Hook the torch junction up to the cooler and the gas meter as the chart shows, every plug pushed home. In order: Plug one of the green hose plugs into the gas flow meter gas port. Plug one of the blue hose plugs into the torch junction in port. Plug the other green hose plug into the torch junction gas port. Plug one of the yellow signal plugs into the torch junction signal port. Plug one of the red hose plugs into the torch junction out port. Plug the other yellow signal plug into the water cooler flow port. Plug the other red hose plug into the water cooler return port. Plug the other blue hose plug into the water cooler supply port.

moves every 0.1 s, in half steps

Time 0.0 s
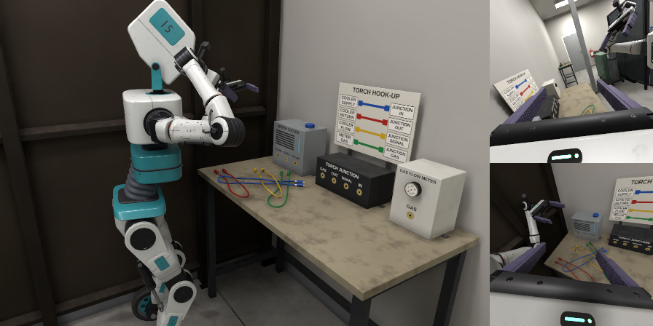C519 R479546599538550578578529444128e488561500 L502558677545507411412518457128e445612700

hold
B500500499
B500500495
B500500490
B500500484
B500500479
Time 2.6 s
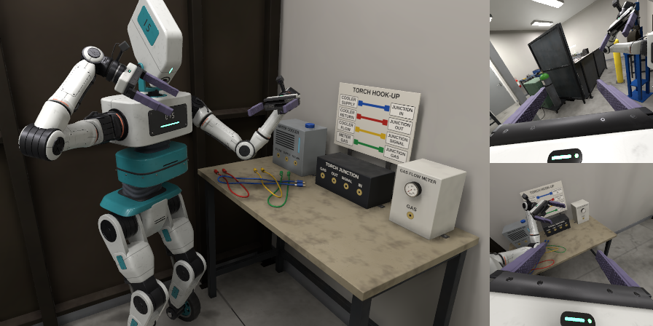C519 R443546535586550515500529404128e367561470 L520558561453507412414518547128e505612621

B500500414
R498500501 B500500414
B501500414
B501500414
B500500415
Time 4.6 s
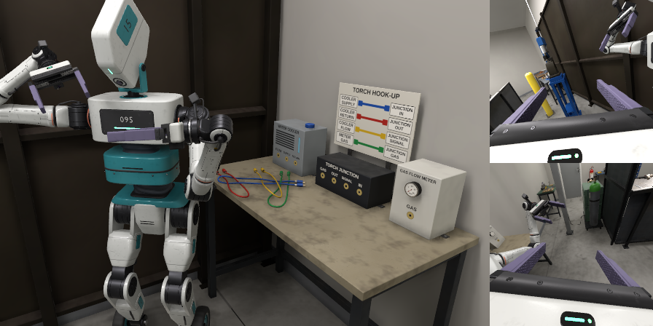C519 R358546533552550430414529457128e266561571 L416558476400507502503518598128e463612516

B501500465
B500500470
B500500475
L502500501 B500500480
L502500499 B500500485
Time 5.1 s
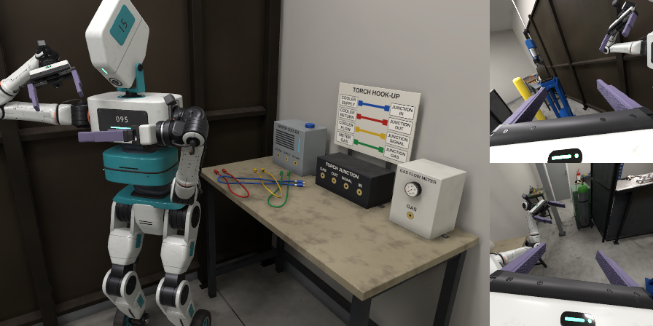C519 R351546538544550425410529467128e263561586 L402558475401507513514519597128e453612510

R501500498 B500500490
B500500495
L502500499 B501500501
B503500507
B507500514
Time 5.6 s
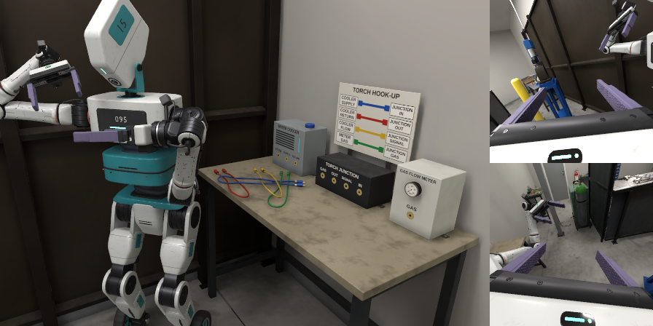C519 R350546538543550425410529468128e263561586 L401558475401507514515519597128e452612509

B510500521
B514500527
B517500533
B519501539
L502502499 B522501545
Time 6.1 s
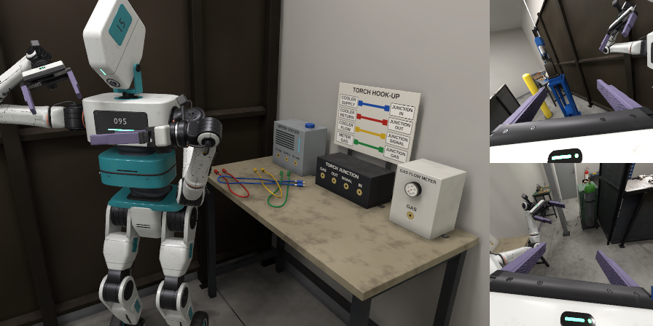C519 R355546525551550430414529458128e264561564 L413558468400507503504518598128e460612507

R502500499 B525501551
B527501556
L499500498 B529502561
B532502565
L502500499500498500500 B534502569
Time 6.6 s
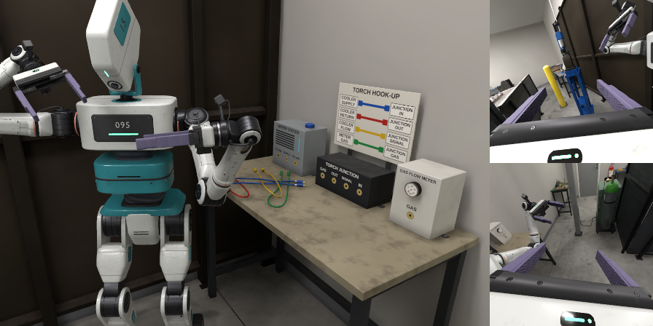C519 R371546503565550443425529440128e273561520 L440558459402507481483519597128e477612508

B536502573
R502500499 B537503576
B538503579
B539503581
B540503582
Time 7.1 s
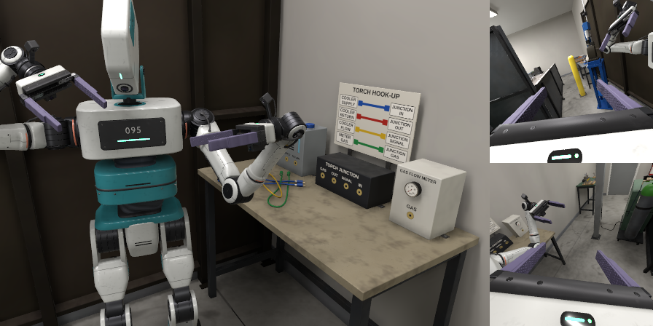C519 R399546478579550464446529421128e300561467 L477558457412507453455519587128e499612515

L501500502 B541503583
B541503584
B541503585
B541504585
B541503583
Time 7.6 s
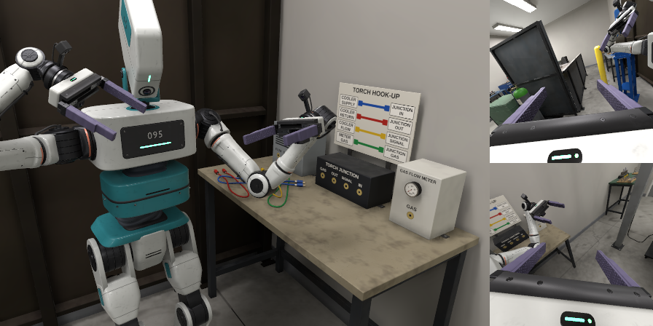C519 R435546462586550491474529408128e345561420 L517558467432507427429519568128e519612528

B540503581
B538503580
B537503577
B536502574
B535502571
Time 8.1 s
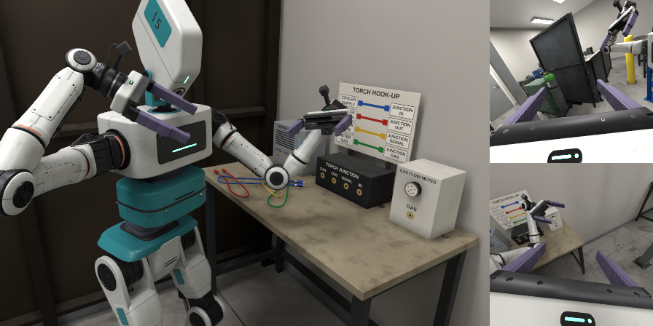C519 R473546458585550517502529404128e399561392 L549558487456507410412518544128e533612546

L499500498 B533502567
B530502562
B528502558
B526501553
B523501547
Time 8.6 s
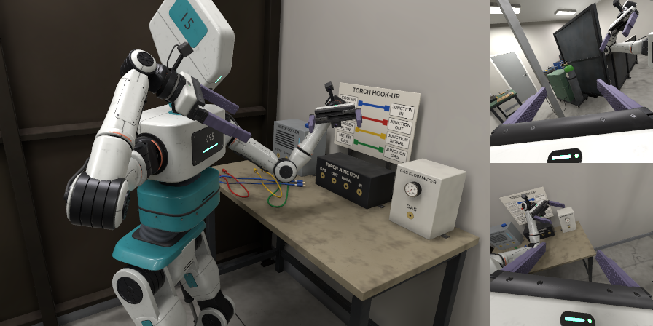C519 R502546463579550536524529407128e445561381 L570558509478507403404518523128e540612562

R498500499 L499500498 B520501542
B517501536
B514500530
L499500498500502500500 B511500523
B508500516
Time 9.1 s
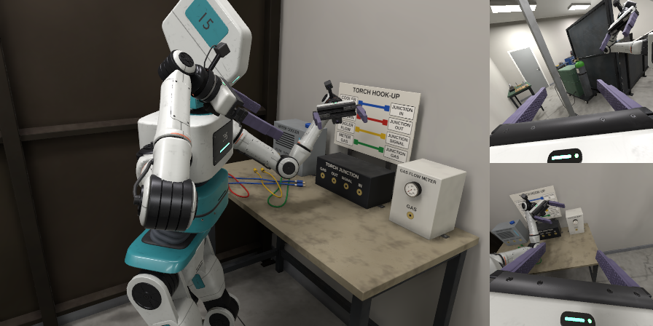C519 R517546469574550546535529411128e471561380 L578558522490507401402518511128e542612572

L498498499 B505500510
hold
hold
L500500500500500500460
L505510505503498495460
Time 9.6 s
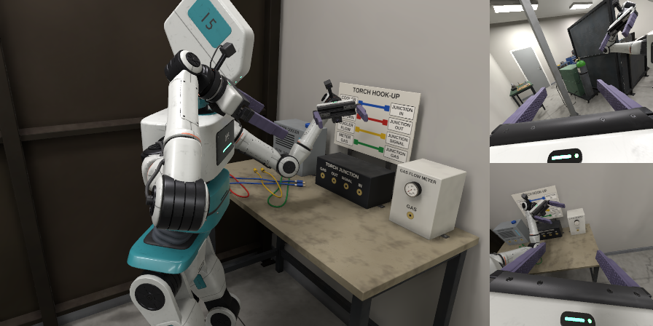C519 R518546469573550547537529412128e475561380 L579558524491507401402518510128e542612573

L511522509509494487460e494506531
L519542517516490477500e490510559
L526558526522488469460e482512578
L528566532527488463460e477506588
L527568536530492460460e474500591
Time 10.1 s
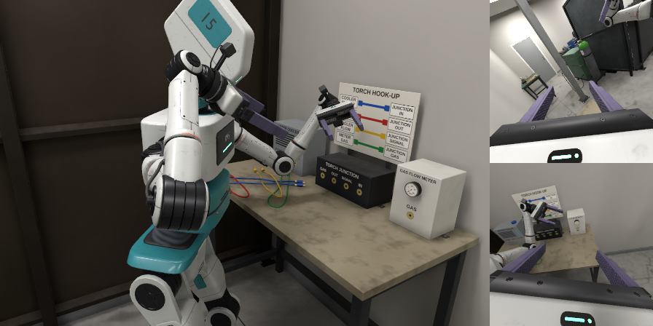C519 R519546470573550547537529412128e475561380 L585570529504524403408539506088e538614589

L525570539533494462460e473492589
L522570542533496464460e471488583
L519566545536500465480e476488563
L516566548538504466500e477484558
L514564550539508468500e475478559
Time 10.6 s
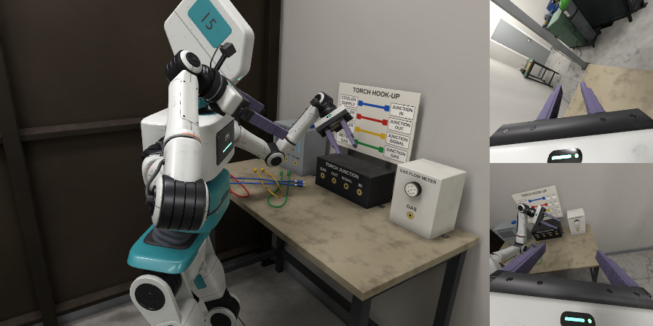C519 R519546469573550547537529412128e475561380 L590588541518551416426564523036e531611609

L511562553539510470500e477482550
L508560556540512472500
L504558557540514474500
L500554558541518476500e474474547
L496552559542520478500e472468549
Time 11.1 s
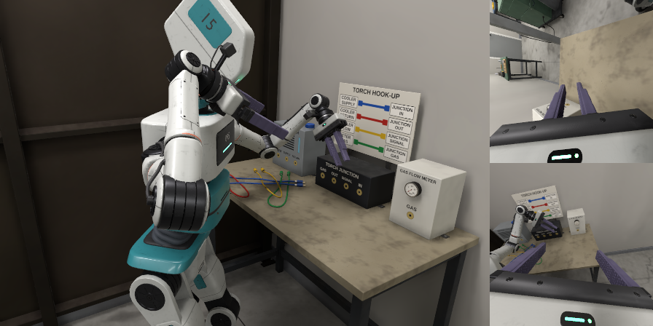C519 R519546469573550547537529412128e475561380 L592605556525573437449565556028e525606621

L493550564540522480500e474474541
L493548564541524482500
L491544563541526484500
L487540564540528487500e476468534
L484538567541528491500e474456539
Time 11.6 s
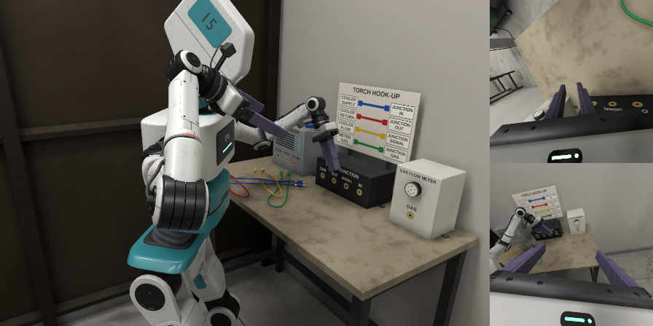C519 R519546469573550547537529412128e475561380 L589617573526589462476544587028e518599631

L482534569540530493500
L480532568538532495500
L478530569539532497500
L478526569539534499500
L476524569538534502500
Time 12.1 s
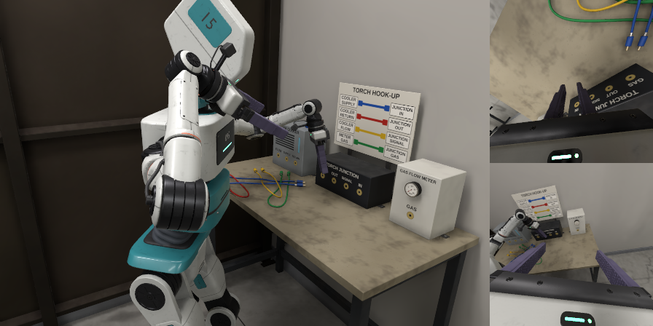C519 R519546469573550547537529412128e474561380 L583626592522597490506509599028e512591638

L473522568537534504500
L472520568535536507500
L470518569534536509500
L469516567534536511500
L469516567532536512500
